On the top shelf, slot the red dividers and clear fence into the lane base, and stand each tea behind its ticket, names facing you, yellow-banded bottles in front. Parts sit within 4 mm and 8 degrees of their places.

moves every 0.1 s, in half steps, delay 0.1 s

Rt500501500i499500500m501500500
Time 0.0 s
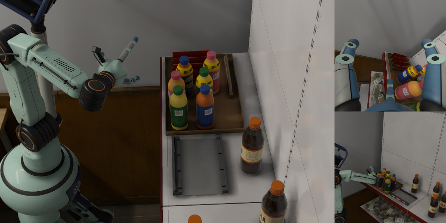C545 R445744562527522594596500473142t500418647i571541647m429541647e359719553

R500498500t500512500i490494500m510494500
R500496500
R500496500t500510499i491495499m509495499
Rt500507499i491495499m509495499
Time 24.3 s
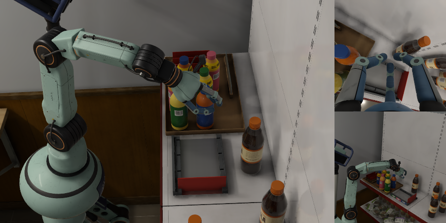C545 R516745513573569500501499400018t500483646i515508647m485508647e392719548

R486490613
R480496612
R478498615
R478498613
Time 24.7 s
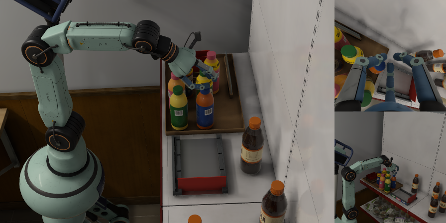C545 R513743537573568500501499400018t500483646i515508647m485508647e382718547

R475500611
R473502609
R472504614
R471506612
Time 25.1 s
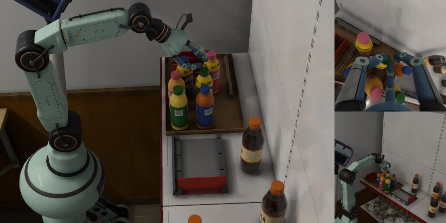C545 R507744561573568500501499400018t500483646i515508647m485508647e379719540

R471510610
R473524601
R477540590
R485558570
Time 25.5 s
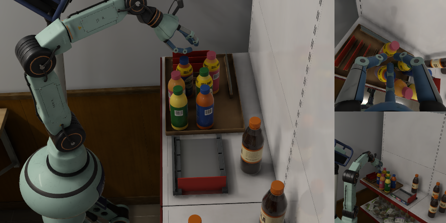C545 R501747584573568500501500400018t500483646i515508647m485508647e385719536

R494572552
R498588539500500500500
R499588527
R499576516
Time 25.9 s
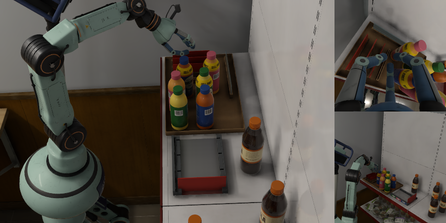C545 R500764594573568500500499400018t500483646i515508647m485508647e389719538

R499552506
R498526500
R500508500
hold
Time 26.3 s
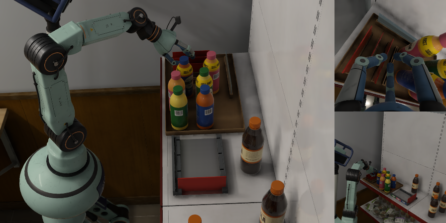C545 R500773596573568500501500400018t500483646i515508647m485508647e390719538

R500500500
R502502500
R508508500
R512516500502502502500
R510524500
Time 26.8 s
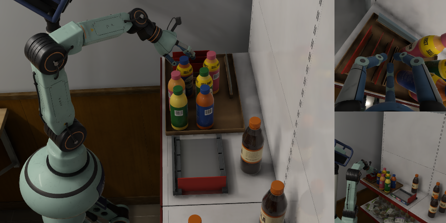C545 R501774596573568500500500400018t500483646i515508647m485508647e391719539

R506526501
R502526500
R500528500
R500528500
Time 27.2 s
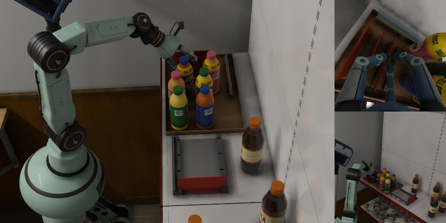C545 R502780596573568500500501400018t500483646i515508647m485508647e392719541

R500524500
R500514500
hold
hold
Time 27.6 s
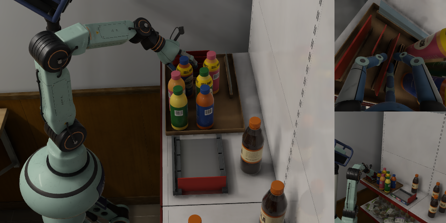C545 R502784596573568500500501400018t500483646i515508647m485508647e393719541

Rt500505500i495497500m504498500
hold
Rt500505500i495497500m505498500
Rt500505500i494497499m505497500
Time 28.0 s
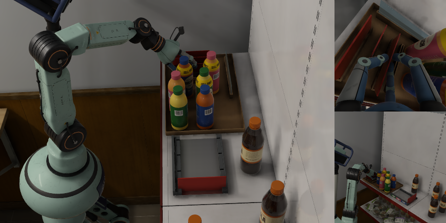C545 R502784596573568500500501400009t500488647i511506647m489507647e393719541

Rt500501500i494497499
Rt500499500m505497500
Rt500502499i499498499m501499499
Rt500512494i488492491m513492491
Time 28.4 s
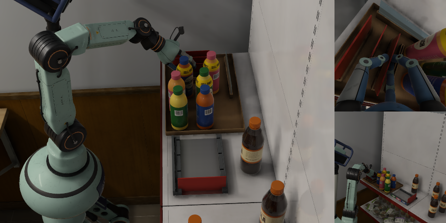C545 R502784596573568500500501400004t500487647i507504647m492505647e393719541

Rt500522488i477486481m523486481
Rt500527483i470482473m529483474
hold
R500488498i472483474
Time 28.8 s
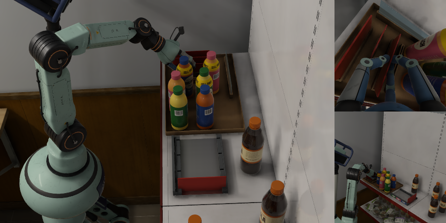C545 R502784596573568500500501400000t500491646i505504645m495504645e393719541

R500474498
R500458498
R502442498
R500420492
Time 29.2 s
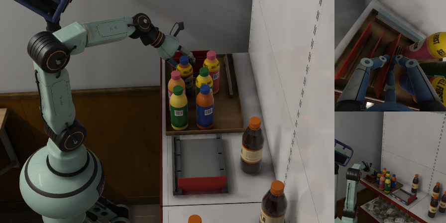C545 R502775596573569500500501400000t500491646i505504645m495504645e392719540

R501406485
R500394482
R502390477
R504396469
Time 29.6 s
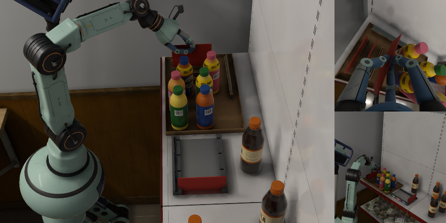C545 R502753592573569501500501400000t500491646i505504645m495504645e389719538

R504408456
R504426440
R508446425
R510468406
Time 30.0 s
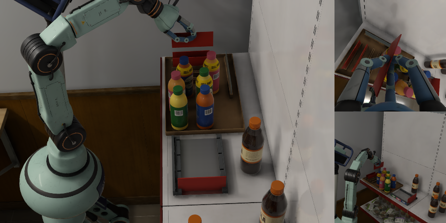C545 R503737579573569501500501400000t500491646i505504645m495504645e386719538

R511482392
R510492386
R510494384
R510498386
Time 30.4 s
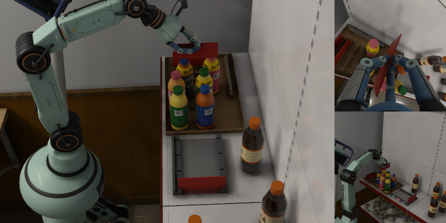C545 R505734556573569501500501400000t500491646i505504645m495504645e379719542

R508498386
R508500386
R508502384
R510504384
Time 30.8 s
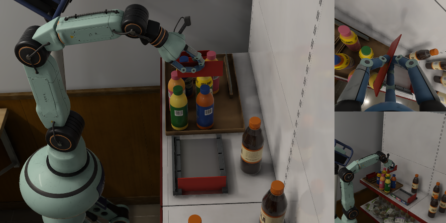C545 R507734531573568501501501400000t500491646i505504645m495504645e382719550

R508506386
R508508386
R504514389
R502528396
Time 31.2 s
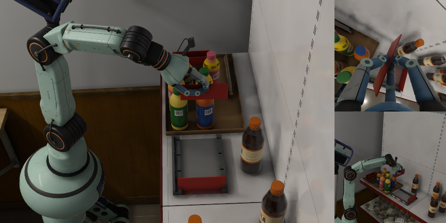C545 R509736507573569501501501400000t500491646i505504645m495504645e393719549

R497546403
R490568418
R484584432
R483594444500502500500
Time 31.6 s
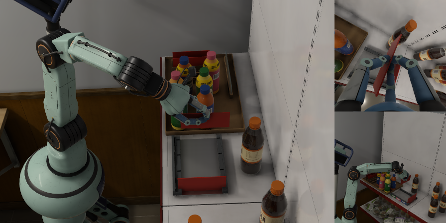C545 R508750488573568501501500400000t500491646i505504645m495504645e398719545

R482596453
R485594464
R489586476
R493568487
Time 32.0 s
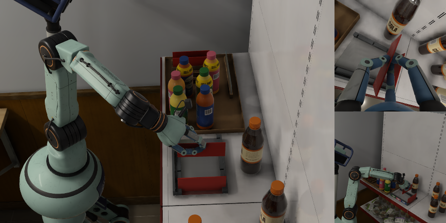C545 R505769480573568501500501400000t500491646i505504645m495504645e400720543

R497550495
R498526500
hold
R500500500
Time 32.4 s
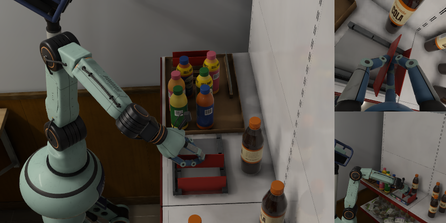C545 R504776480573568500500500400000t500491646i505504645m495504645e401720542

hold
hold
R500504500500498500500
R502510500498496500500
R502512500498494502500
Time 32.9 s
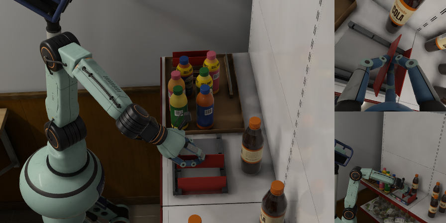C545 R504777479573569501501500400000t500491646i505504645m495504645e401720542

R502512500
R500510500500498500500
R500510502
R500510500
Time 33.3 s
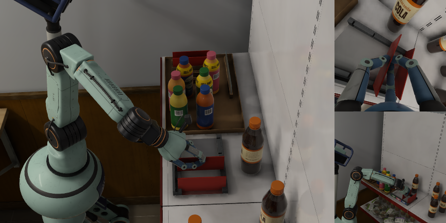C545 R505780480572569502504500400000t500491646i505504645m495504645e402720541

R500512500
R500512500
R500512500
R498512500
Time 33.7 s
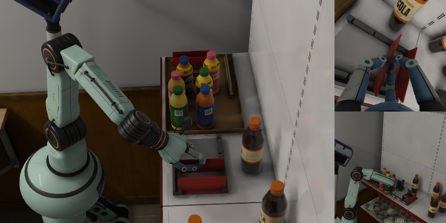C545 R505782480572569502504499400000t500491646i505504645m495504645e403720540

R498510500
R500506500
hold
hold
Rt500513493i485490489m515491489
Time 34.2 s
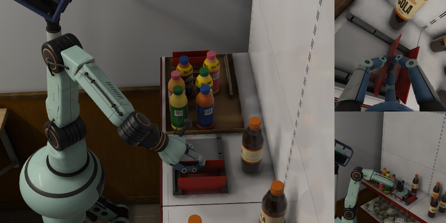C545 R505784480572569502504499400000t500491646i505504645m495504645e403720540

Rt500499500i499500500m501500500
Rt500498500i502501500m498501500
Rt500496500i503502500m497502500
Rt500494500i506503500m494503500
Rt500494500i506503501m494503501
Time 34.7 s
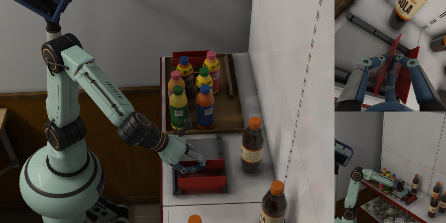C545 R505784480572569502504500400005t500487647i508506646m492506646e403720540

Rt500497500i506502501m495502501
Rm497501501
hold
hold
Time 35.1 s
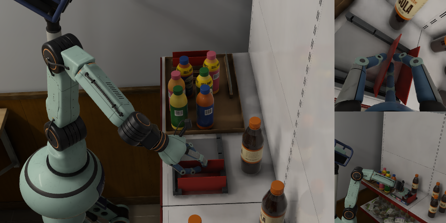C545 R505784480572569502504500400017t500483647i514508647m487508647e403720540

Rm499500500
R500492500
R500476500
R500462500
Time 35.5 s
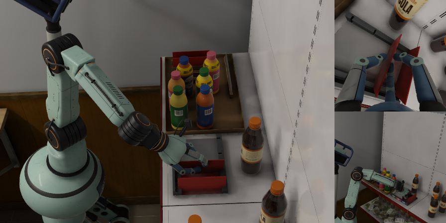C545 R505783480572569502504500400017t500483647i514508647m486508647e403720541

R500454502
R500454512
R500460529
R498460551
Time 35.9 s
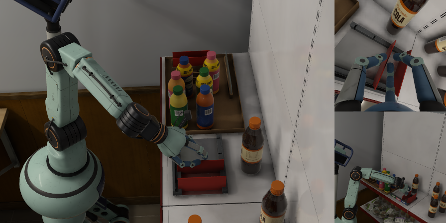C545 R505773481572569502503499400017t500483647i514508647m486508647e400720543

R499456576
R497452588
R498448594
R498448594500500502500
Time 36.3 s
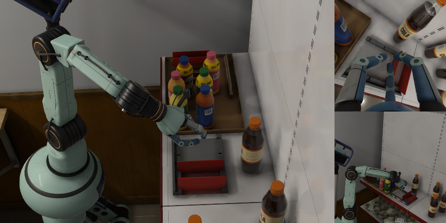C545 R504763498572569502503499400017t500483647i514508647m486508647e390719552

R499446598
R497446598
R497450598
R497456598
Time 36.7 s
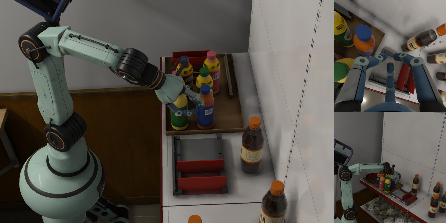C545 R503752519572570501503499400017t500483647i514508647m486508647e379719554

R498462600
R499472596502500502500
R500480580
R499490566
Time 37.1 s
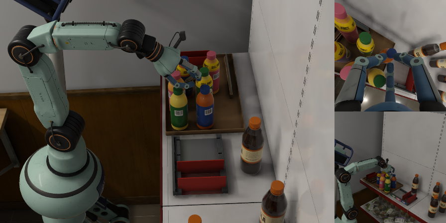C545 R502745540571570501502499400017t500483647i514508647m486508647e374719548

R500496551
R499496557500500500500
R499498576500500502500
R497500588
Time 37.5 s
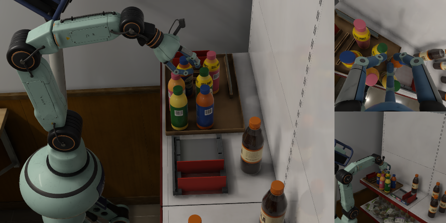C545 R502743552571570501502499400017t500483647i514508647m486508647e374719542

R498502592500500502500
R498502584
R499502566
R498506551
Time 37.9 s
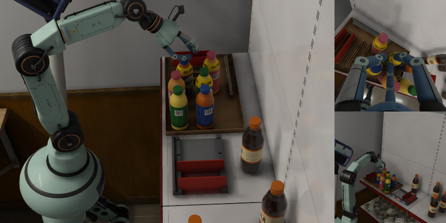C545 R501744571570571500501499400017t500483647i514508647m486508647e380719537

R497510556
R497522568
R498540582500500502500
R497558586
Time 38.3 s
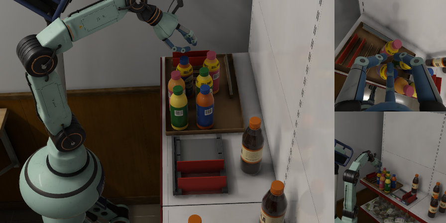C545 R501747584570571501501500400017t500483647i514508647m486508647e387719537

R496572584
R498578570502500502500
R497578558
R498570543
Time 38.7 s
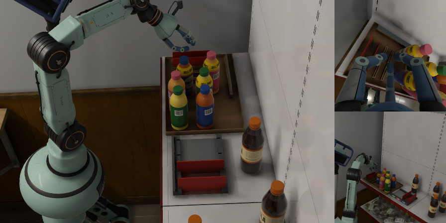C545 R500762601570572500500500400017t500483647i514508647m486508647e394719542

R497556525500500500500
R498534509
R498514502
hold
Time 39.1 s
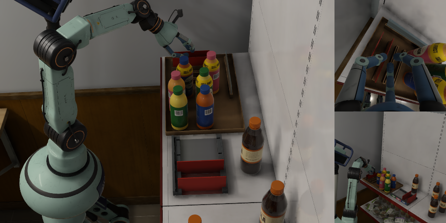C545 R500773606570572500500500400017t500483647i514508647m486508647e396719544

hold
R508508498502500500500
R512518498
R510526498502500502500
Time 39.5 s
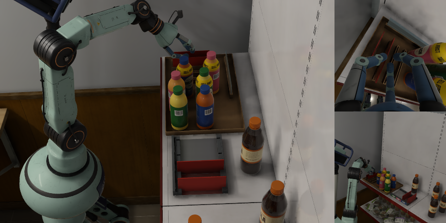C545 R501774605570572501500501400017t500483647i514508647m486508647e397719544

R506528499
R502528500
R500528500
R500528500
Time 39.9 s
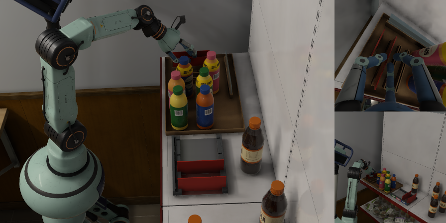C545 R502780605569572501500502400017t500483647i514508647m486508647e398719545

R500524500
R500514500
hold
hold
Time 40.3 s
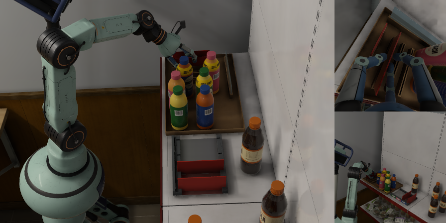C545 R502784605569572501500502400017t500483647i514508647m486508647e398719546

Rt500505500i496497500m505497500
hold
Rt500505500i495497500
Rt500505500i495497500m505497500
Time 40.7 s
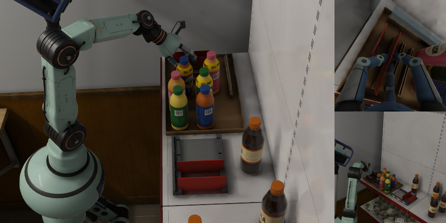C545 R502784605569572501500502400009t500487647i511506647m489506647e398719546

Rt500501500i495497500m505497500
Ri495497500m505497500
Rt500506497i494496496m506496496
Rt500517491i483490487m517490487
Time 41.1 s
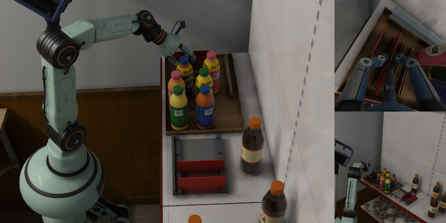C545 R502784605569572501500502400003t500487647i507504648m493504648e398719546

Rt500525485i473484476m527484476
Rt500527483i471483473m529483473
hold
R500488498t500525483
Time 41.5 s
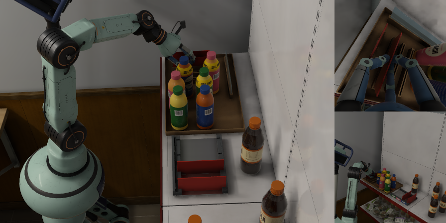C545 R502784606569572501500502400000t500491646i505504646m495503646e398719546

R500476498
R500460498
R499448496
R501434485
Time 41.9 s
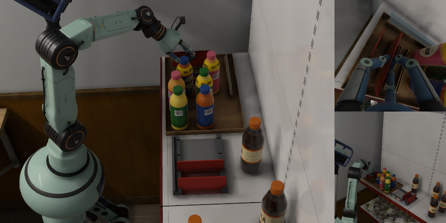C545 R502776605569572501500502400000t500491646i505504645m495504646e397719544

R501422473
R500414461
R501404455
R502404451
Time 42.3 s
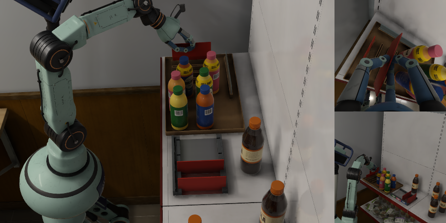C545 R502758597569572502501502400000t500491646i505504645m495504646e393719541

R504406446
R502418436
R501426424
R502448410
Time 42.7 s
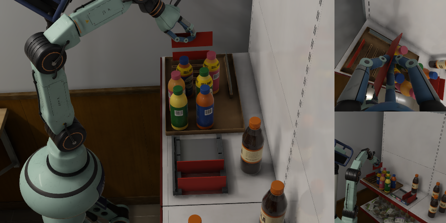C545 R502739583569572502501502400000t500491646i505504645m495504646e388719539

R502466400
R503482393
R502492389
R502498389
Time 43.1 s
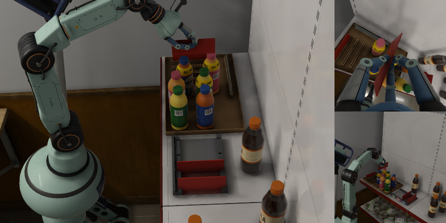C545 R503735561569572502501502400000t500491646i505504645m495504645e380719541

R501500392
R502504389
R502508389
R501516394
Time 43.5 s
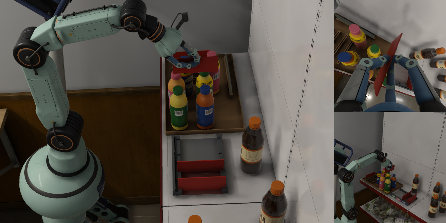C545 R503735537569572502501502400000t500491646i505504645m495504645e380719549

R502528396
R500546400
R500560408
R500572416
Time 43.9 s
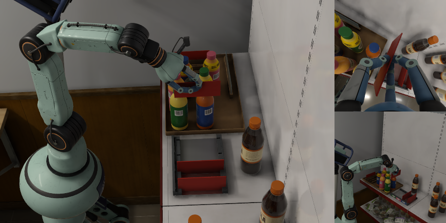C545 R504744516569572502501502400000t500491646i505504645m495504645e385719552

R500580427
R500584431
R499584435
R500580449
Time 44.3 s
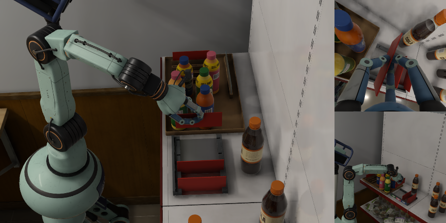C545 R504762501569572502501501400000t500491646i505504645m495504645e391719551

R499576464498500500500
R498564480
R499546494498502500500
R500524500
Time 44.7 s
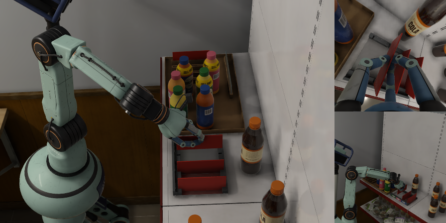C545 R504776495569572501501500400000t500491646i505504645m495504645e394719549

hold
hold
R500500500
R500504500
R500508502500498500500
